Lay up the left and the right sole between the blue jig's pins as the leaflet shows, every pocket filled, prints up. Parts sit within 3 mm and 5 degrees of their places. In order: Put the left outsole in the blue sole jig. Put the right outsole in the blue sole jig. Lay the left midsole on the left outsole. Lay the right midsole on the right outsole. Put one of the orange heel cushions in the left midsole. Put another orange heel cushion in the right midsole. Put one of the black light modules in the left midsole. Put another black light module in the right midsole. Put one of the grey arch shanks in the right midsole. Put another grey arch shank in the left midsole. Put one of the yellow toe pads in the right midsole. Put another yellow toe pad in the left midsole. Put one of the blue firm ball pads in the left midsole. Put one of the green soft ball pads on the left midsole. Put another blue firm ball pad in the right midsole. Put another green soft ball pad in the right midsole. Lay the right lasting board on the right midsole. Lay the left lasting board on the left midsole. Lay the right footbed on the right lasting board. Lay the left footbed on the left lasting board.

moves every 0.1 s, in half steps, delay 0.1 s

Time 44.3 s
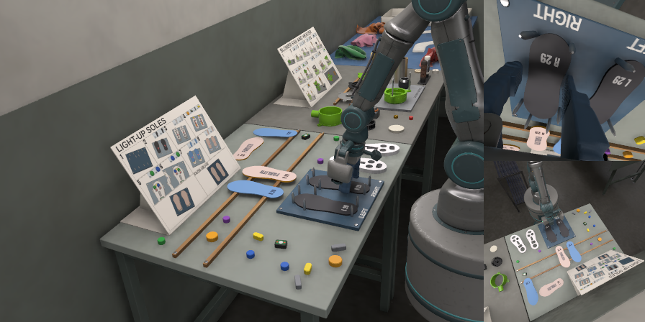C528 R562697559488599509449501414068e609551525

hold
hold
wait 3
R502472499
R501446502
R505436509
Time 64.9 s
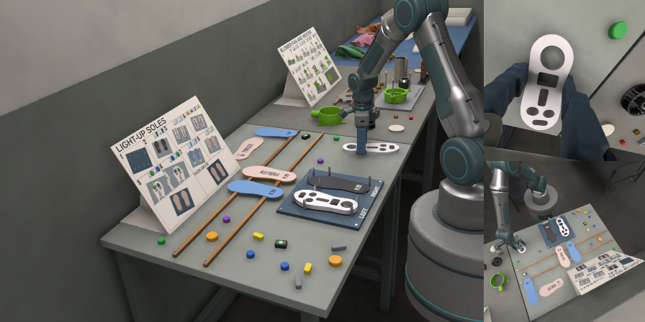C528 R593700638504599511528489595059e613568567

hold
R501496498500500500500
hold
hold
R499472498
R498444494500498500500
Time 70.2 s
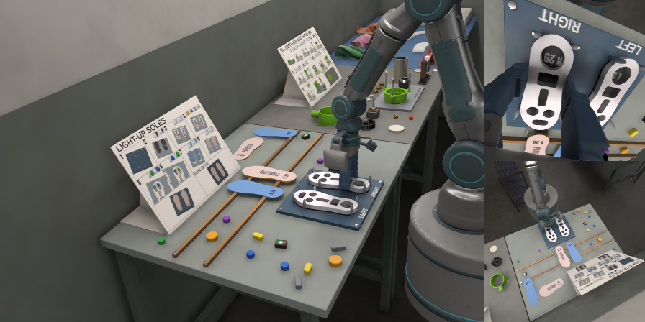C528 R562695559494599489450488414063e608553531

hold
R501498497
hold
hold
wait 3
R502476499
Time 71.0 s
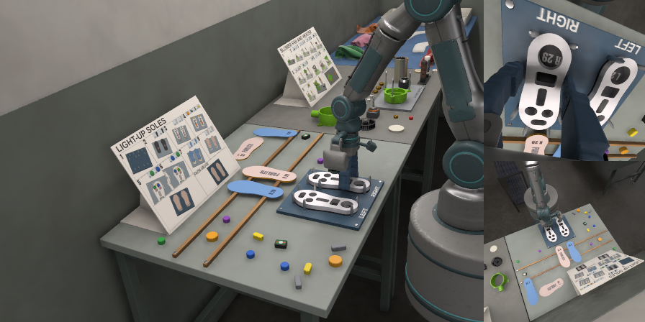C528 R562695559494599489450488414067e607553531

R500454493500498500500
R495452468500488500500
R488466438500476500487
R480480407500462500500
R476488386500452500474
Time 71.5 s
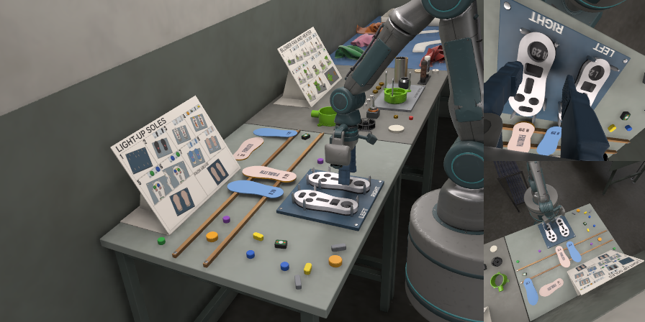C528 R559686547496599489466488407065e615550521

R473494376500450500500
R475498372500450500500
R475498372498448500500
R474498373496448500500
R474498373496448502500
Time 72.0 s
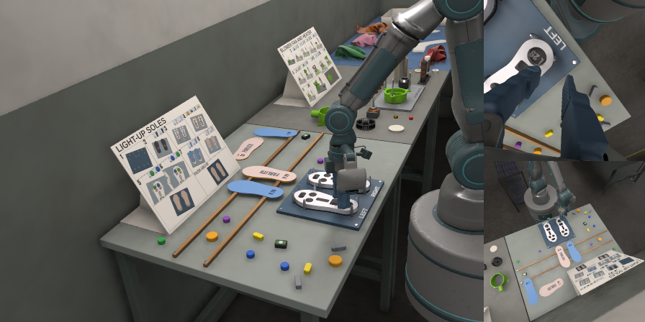C528 R553685516502600490508490401041e614549513

R476500374498448502500
R475504377498450501500
R476512384496454501500
R482526404496462500500
R488534431497472501500
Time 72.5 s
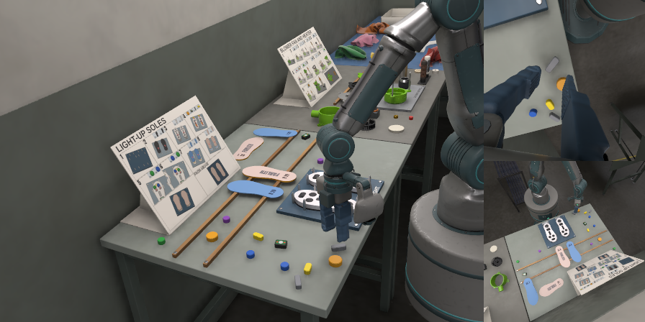C528 R546688484505600492551491415041e605551504

R494534461497484501500
R499526484
R501514496
hold
hold
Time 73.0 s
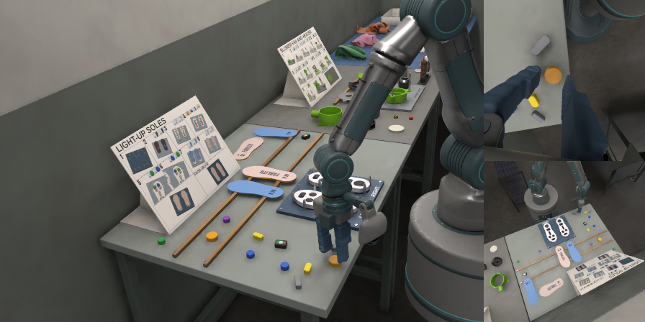C528 R544695477506599492559490420041e596555498

hold
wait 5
R500504503
R498510506500498500500
R499516504
R500516503
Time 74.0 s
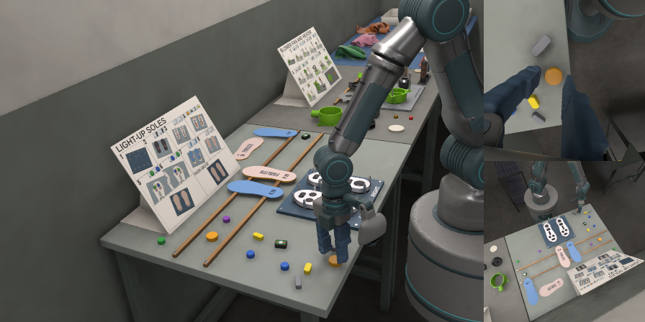C528 R544696477507599492560489421041e595555498

R502514501
R504510501
R503506500
hold
hold
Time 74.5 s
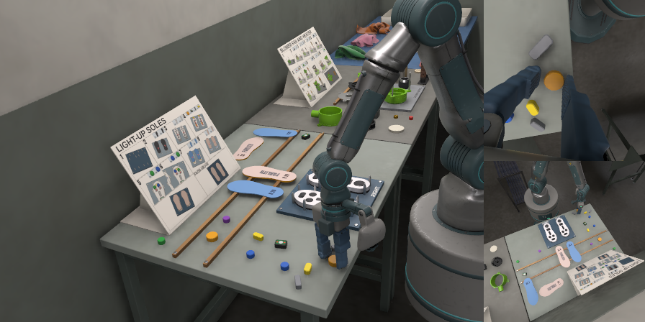C528 R544700478507599492560489421041e591557497

R502496501500500500488
hold
R503498500
hold
hold
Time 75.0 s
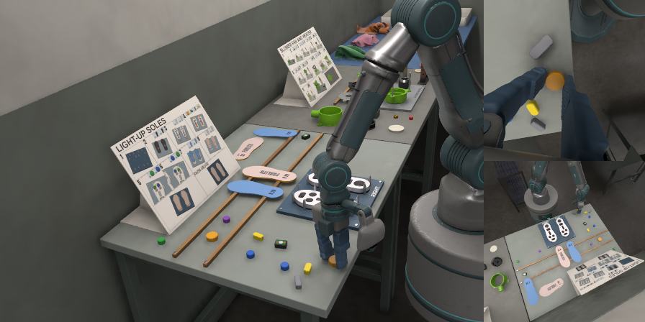C528 R544700478507599492560489421031e591557497

hold
R503472500
R505444504
R510430520502496501500
R517434543502490501500
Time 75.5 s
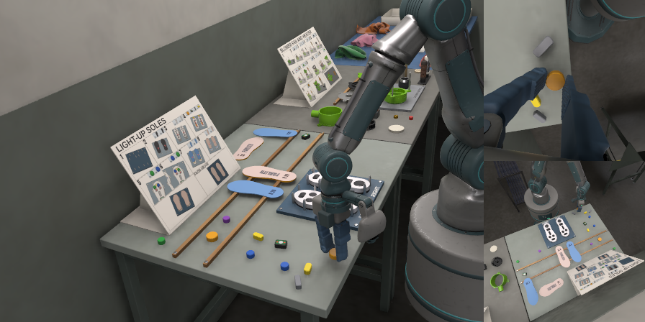C528 R544692478506599492560490421031e596555499

R528450578500484500500
R539468610501478498500
R545484625501474498500
R546494625503472500500
R547500623504472499500
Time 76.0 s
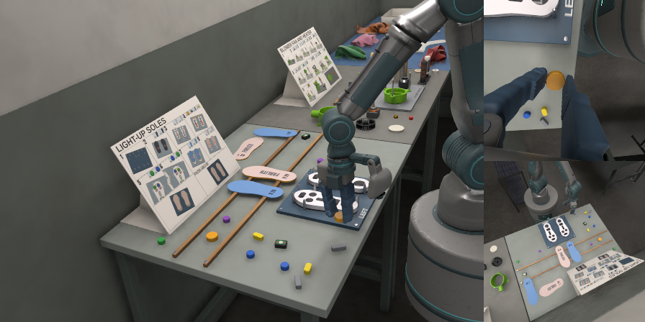C528 R554683507507599492576489436031e614549510

R545502619504474499500
R538508604504478499500
R531514583504482499500
R519520549503488498500
R509522523
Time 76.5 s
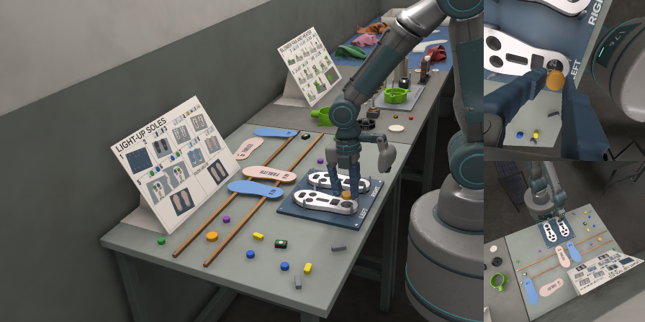C528 R563685531508599494586490450031e617549514

R504514507
hold
hold
hold
hold
